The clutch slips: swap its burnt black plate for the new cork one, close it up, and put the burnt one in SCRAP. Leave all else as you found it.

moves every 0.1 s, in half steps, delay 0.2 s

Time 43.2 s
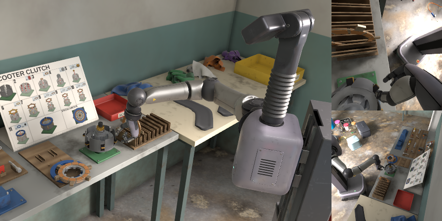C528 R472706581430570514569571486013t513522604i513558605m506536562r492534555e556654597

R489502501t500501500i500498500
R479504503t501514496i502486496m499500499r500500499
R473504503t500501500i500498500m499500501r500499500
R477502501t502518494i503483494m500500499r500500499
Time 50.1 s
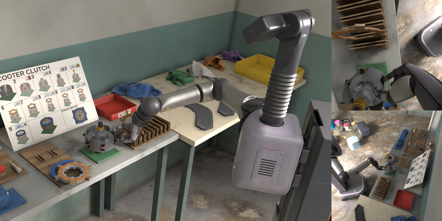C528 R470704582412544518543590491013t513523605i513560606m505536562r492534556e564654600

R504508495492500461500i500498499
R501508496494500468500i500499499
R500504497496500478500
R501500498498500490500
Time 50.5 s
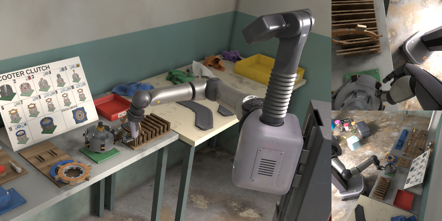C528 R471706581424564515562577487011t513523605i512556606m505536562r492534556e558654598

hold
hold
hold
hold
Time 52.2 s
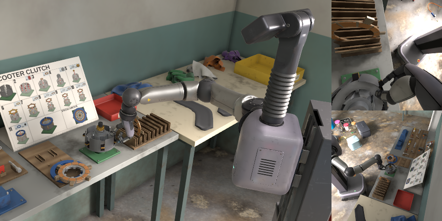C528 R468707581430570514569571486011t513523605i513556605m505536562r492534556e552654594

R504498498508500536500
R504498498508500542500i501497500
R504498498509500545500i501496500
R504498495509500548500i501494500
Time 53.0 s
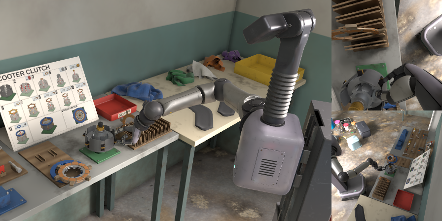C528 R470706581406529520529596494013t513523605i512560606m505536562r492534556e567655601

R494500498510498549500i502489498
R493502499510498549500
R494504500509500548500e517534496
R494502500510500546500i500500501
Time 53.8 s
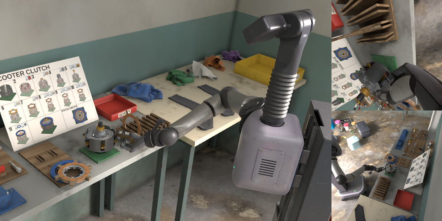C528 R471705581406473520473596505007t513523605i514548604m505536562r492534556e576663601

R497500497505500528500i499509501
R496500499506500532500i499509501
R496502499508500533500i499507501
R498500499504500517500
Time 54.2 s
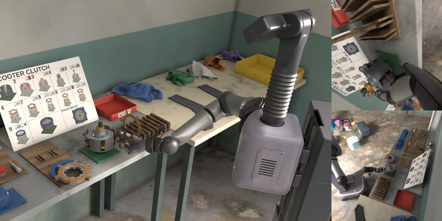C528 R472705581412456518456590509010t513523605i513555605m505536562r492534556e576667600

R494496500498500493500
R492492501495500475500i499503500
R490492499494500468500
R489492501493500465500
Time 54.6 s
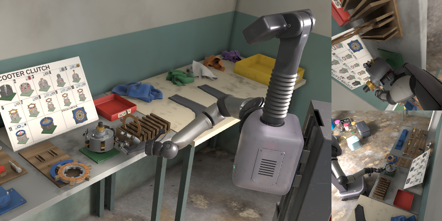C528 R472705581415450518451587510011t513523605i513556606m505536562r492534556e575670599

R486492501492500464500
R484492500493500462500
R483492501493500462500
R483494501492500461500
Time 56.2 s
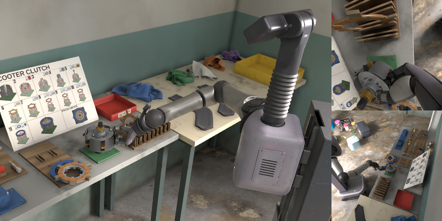C528 R464704582402509520509600498011t513523605i513555605m505537562r492534556e568657601

R501504498500500503500i499504501
Rm500500501
R501504498m500500501
hold
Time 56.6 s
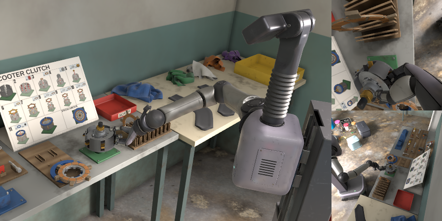C528 R464704582402507520507600499011t513523605i513556605m505537562r492534556e568657601

Rm500500501
hold
R501502498t500505500i500500499
R501500498500500497500t500506500i500499500
R501500498498500496500i500499500m499500500
Rt500506500m499500500e503506500
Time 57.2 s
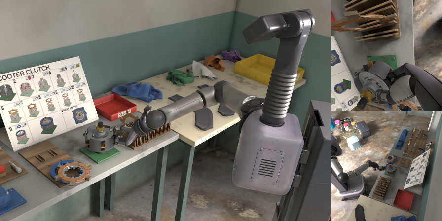C528 R464704582402507520507600499009t513524605i513555605m505536563r492534556e568657601

R500498497t500505500m500500499
Rt500505500
Rt500505500
Rt499504500i500498500
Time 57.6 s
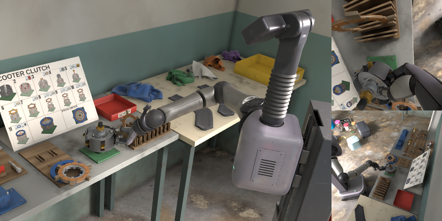C528 R464704582402509520508600498002t513532605i513555606m505537562r492534556e569658601

Rt500505498i501492498r500500499
Rt501511495i502485496m500500498r500500497
Rt502517491i503479492m500500497
Rt502517491i503481492
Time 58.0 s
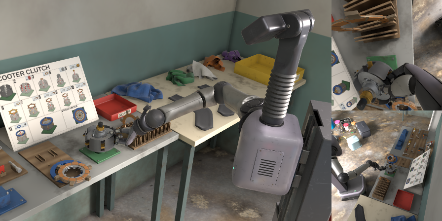C528 R464704582402509520508600498000t513537604i513551605m505536561r492534555e569658601

Rt502517492m500500497r500500498
Rr500500498
Rm500500497r500500498
Rr500500498
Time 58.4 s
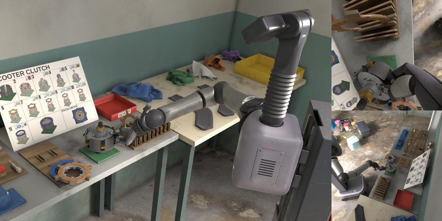C528 R464704582402509520508600498000t513537603i513550605m505537558r492534552e568658601

R501498498502500501500
R501498498502500510500m500500498r500500498
R501498498505500518500
R501498498506500524500
R501498498506500524500m500501498r500501498
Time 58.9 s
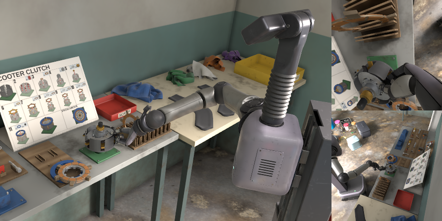C528 R464704582402504520504600499000t513537603i513550605m505537555r492534549e569658601

R501498498504500522500
R501498498504500522500
R501498498504500522500
R501498498504500522500r500501499
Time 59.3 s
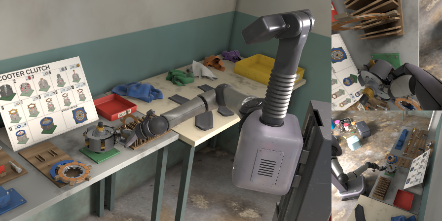C528 R464704582403490520490599502000t513537603i513550605m505538553r492535547e571661601

R501498498506500521500
R500498497506500521500
R500496497
R500494497
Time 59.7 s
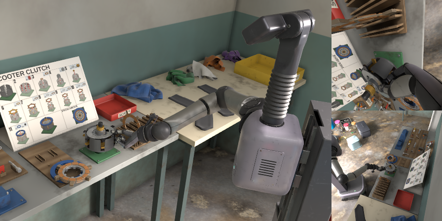C528 R465703582404479520479598504000t513536604i513549605m505538553r492536547e572662601

R501488498
R501482498500500503500t502519491
R501482498
hold
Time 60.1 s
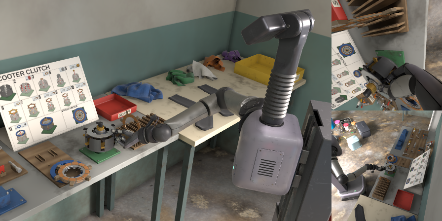C528 R465701582405474520475597505000t513536604i513549604m505538553r492536547e573663601

hold
hold
R500492497
R500484497
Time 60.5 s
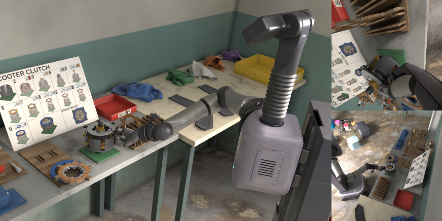C528 R465700582406474520474596505000t513536604i513549604m505538553r492536547e573663601

R500466497
R503450497
R513436501500502500500
R529436509500508500500
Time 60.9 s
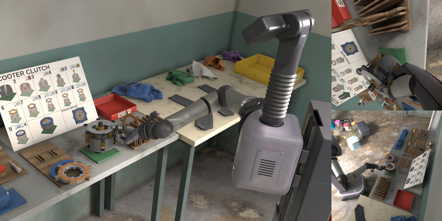C528 R465697582406474520474596505000t513536604i513549604m505538553r492536547e573662601

R557450523500516500500
R582470537500524500500
R598486546500530500500
R604494551502534501500
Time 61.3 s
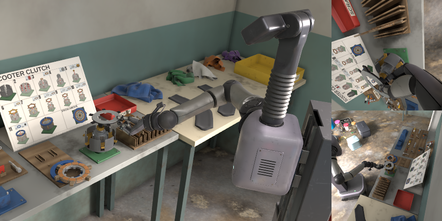C528 R474687586407474527475597507000t513536604i513549604m505538553r492536547e581655604

R603498553502538501500
R600502556502538501500
R593510563500538500500
R586516572500536500500
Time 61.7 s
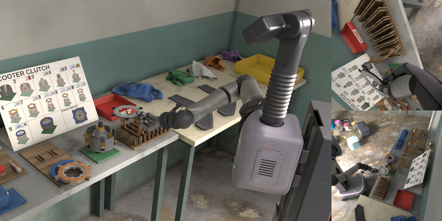C528 R490686595414474544477597512000t513536604i513549604m505538553r492536547e590650604

R574526576500532500500
R563534574502528501500
R548556561502522501500
R531572543502516501500
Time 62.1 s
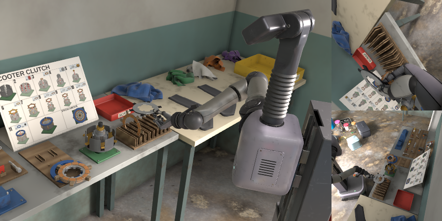C528 R505690609425474562480597516000t513536604i513549604m505538553r492536547e599645603

R517584529502512501500
R510582519502508501500
R506566511502506501500
R503546505
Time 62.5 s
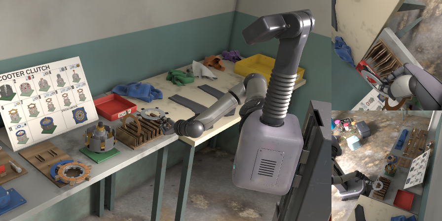C528 R511705618433473569481596519000t513536604i513549604m505538553r492536547e597649604

R500530500
R500522497
R500518497
R501518498
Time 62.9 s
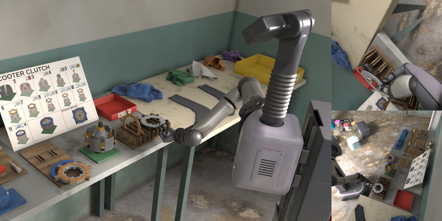C528 R512711619434472570481596520000t513536604i513549604m505538553r492536547e593651604

R500514500
R500510500
hold
hold
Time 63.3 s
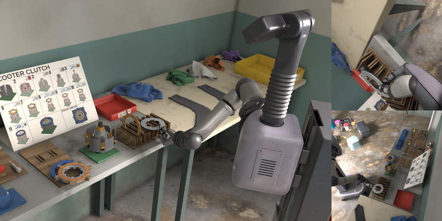C528 R512715619434472570481596520000t513536604i513549604m505538553r492536547e592653604

hold
Rt502515493i502488495
Rt501505498i501496499
R500500497t500499500i500501500
Rt500497500i500502500
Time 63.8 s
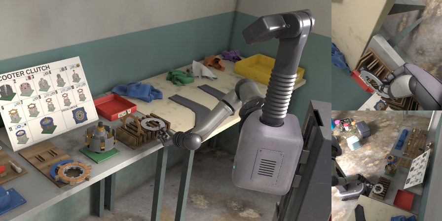C528 R512715619434473570481596520000t513536604i513550605m505538553r492536547e591653604

Rt500497500i500503500
Rt500496500i500503500
Rt500489500i500509500m500498503r500499504
R498498499t499489500i499510500m500499506r500498506
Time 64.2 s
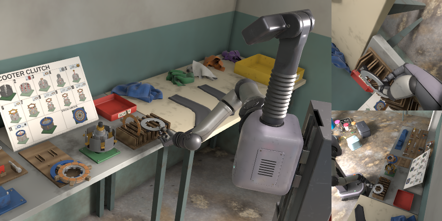C528 R512715619434472570481596520000t513533604i514553605m505538553r492536547e591654604

Ri499511501m500499507r500498507
Rt500495501i499509501m500500505
Ri499509501m500500504r500500503
R498502499
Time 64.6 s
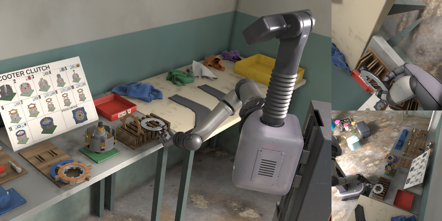C528 R512715618434472570481596520012t512523604i513559604m506536559r492534553e591654604

R500504497i499508501
R508504488r500500501
R518502479i499506501
R529498467500500497500i499500500
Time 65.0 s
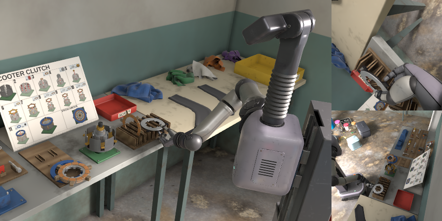C528 R513716618434472570481596520017t513521605i512565605m505536562r492534555e591654604

R533492462501498493500i500493500
R532476464506490478500i501490500
R526462467510482464500
R518448470514474448500
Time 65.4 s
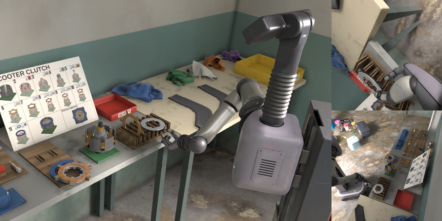C528 R517715613432474569484597520016t513521605i512564606m506536562r492534555e593653604

R508440475516472439500
R492440479517468435500
R478444483517468432500
R467448487517466432500
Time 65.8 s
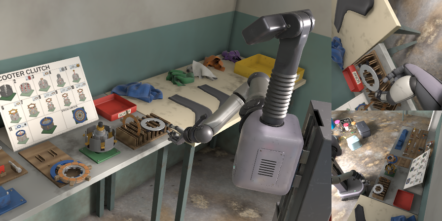C528 R520706607416497554515594529013t513521605i513558606m506536562r492534555e604643602

R462450485517468432500
R459450486517468432500
R461450484518468431500
R459450486518466431500
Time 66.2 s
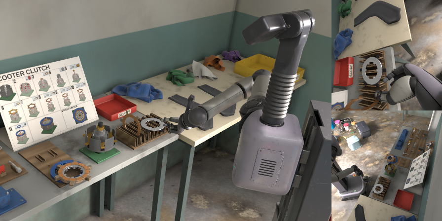C528 R513698604412528538545578544013t513521605i513558606m506536562r492534555e603643603

R457452486517466432500
R450460491517468432500
R440468498515470434500
R430480507516470437500e387536492
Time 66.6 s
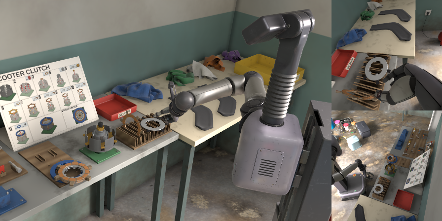C528 R507691602422556527560553560013t513521605i513558606m506536562r492534555e595646604

R426490515516472439500e388534485
R437498514512476450500e411526483
R454498510509482465500e432514483
R475496505506490481500
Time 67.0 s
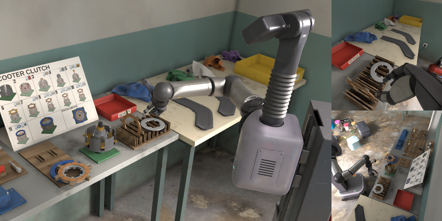C528 R496689604445581522563523575013t513521605i513558606m506536562r492534555e576651603

hold
hold
hold
R494514500503500500500
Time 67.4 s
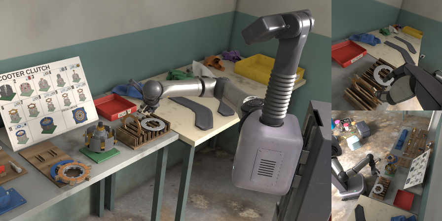C528 R491689605454586521560513579013t513521605i513558606m506536562r492534555e567653601

R489526504504500501500
R486532504
R485530505
R488524505
R489520504
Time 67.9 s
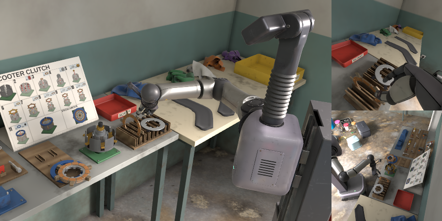C528 R489693606454586523560512579013t513521605i513558606m506536562r492534555e566655600

R493512502
hold
hold
hold
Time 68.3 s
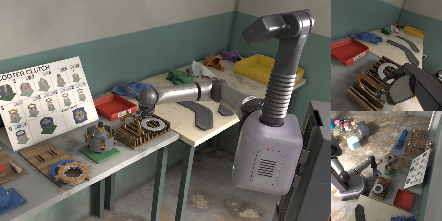C528 R487696607453585523560512579013t513521605i513558606m506536562r492534555e565656600

Rt500505500i500494500
Rt500506500i500493500
Ri500493500
Rt500506500i501493500
Rt500506500i501493500
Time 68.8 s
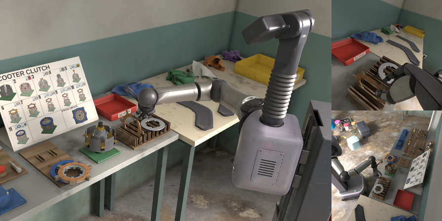C528 R487697607453585523560512579007t513525605i513553606m506536562r492534555e565656600

Rt500506499i501493499
Rt500506500i501494499
Rt499506500
Rt500504498i501495498
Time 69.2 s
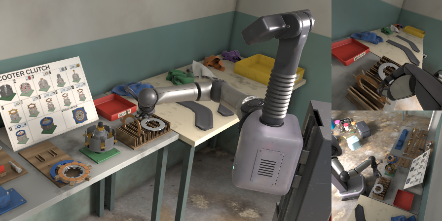C528 R487697607453585523560512579000t513531605i514545606m506536562r492534555e565656600

Rt500508496i501490496m500500498r500500498
Rt501511495i502487495m500500497
R500494497r500500497
R501486496m500500497
